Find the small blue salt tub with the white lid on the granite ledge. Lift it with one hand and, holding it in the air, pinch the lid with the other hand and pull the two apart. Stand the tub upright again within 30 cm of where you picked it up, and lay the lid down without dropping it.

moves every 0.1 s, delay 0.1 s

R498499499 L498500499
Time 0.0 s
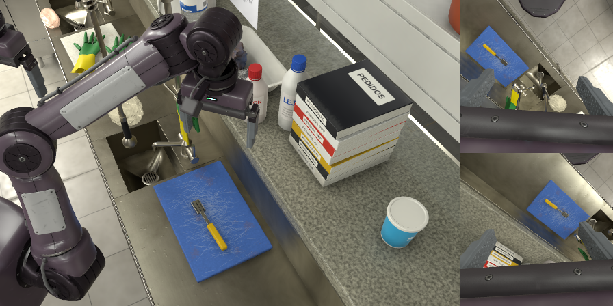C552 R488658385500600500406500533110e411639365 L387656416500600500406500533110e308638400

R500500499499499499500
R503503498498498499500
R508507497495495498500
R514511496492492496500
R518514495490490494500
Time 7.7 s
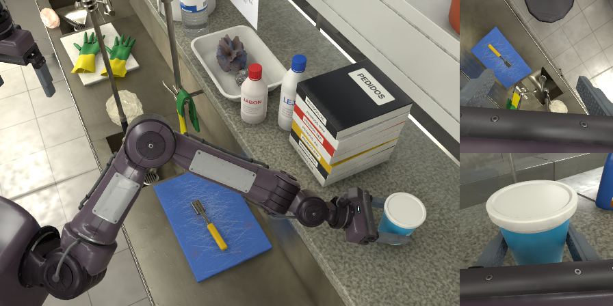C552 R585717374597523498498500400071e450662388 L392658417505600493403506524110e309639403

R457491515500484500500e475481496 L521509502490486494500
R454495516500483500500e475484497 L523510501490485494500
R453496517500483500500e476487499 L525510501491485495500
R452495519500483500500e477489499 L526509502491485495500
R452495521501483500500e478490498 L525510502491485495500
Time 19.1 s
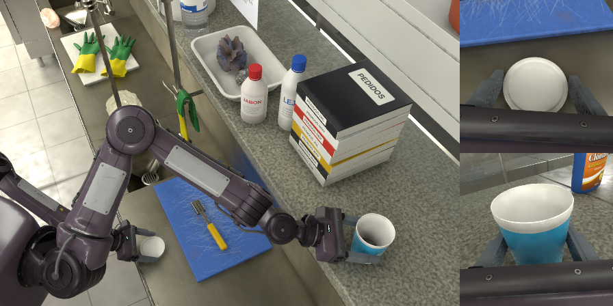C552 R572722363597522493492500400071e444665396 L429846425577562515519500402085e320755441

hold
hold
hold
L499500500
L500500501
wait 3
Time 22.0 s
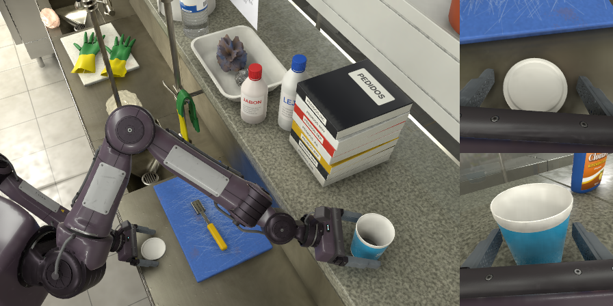C552 R570722363597523493492500400093e443665396 L429847425577562514519500402110e320756440

R478492501 L492482499
R468489501500500500517 L489475498
R461484501e465488502 L487469497
R460480501e461487500 L486465496
R465479501e462489498 L488467497
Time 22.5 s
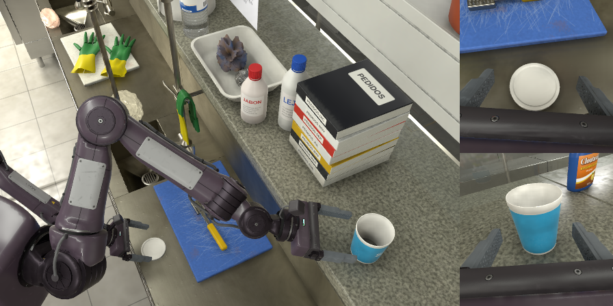C552 R554716365597523493493500400102e426659397 L423833424577562514519500402110e313748446

R473481501 L491474498
R482486500 L494483498
R490492500 L496490498
R495496499 L498495499
hold
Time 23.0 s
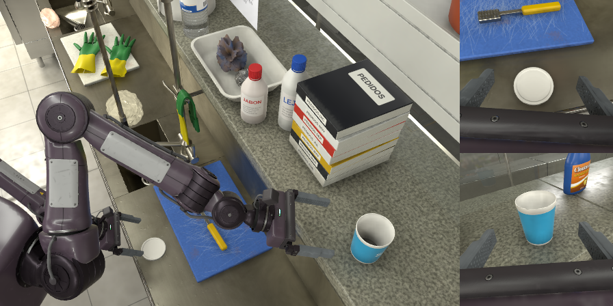C552 R545709365597523493493500400110e415657396 L420825424577562514519500402110e308744449

hold
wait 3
R498498500
hold
hold
hold
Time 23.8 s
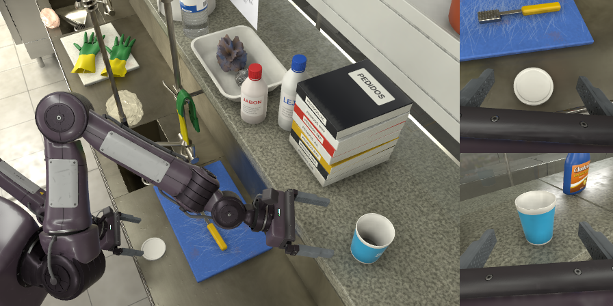C552 R545709365597523493492500400110e415657396 L420825423577562514519500402110e308744449

hold
hold
hold
hold
hold
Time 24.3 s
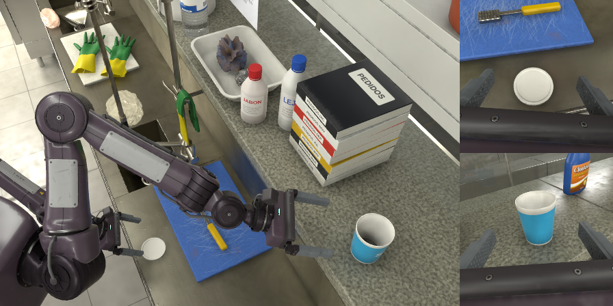C552 R545709365597523493493500400110e415657396 L420825423577562514519500402110e308744449

hold
hold
hold
hold
hold
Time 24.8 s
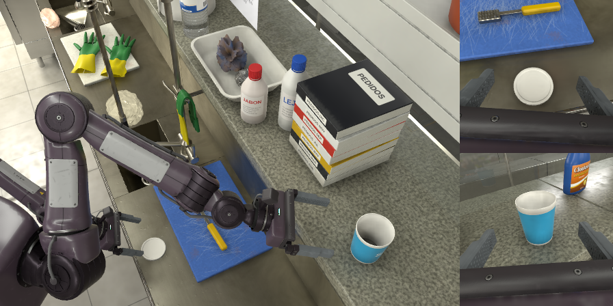C552 R545709365597523493493500400110e415657396 L420825423577562514519500402110e308744449

done
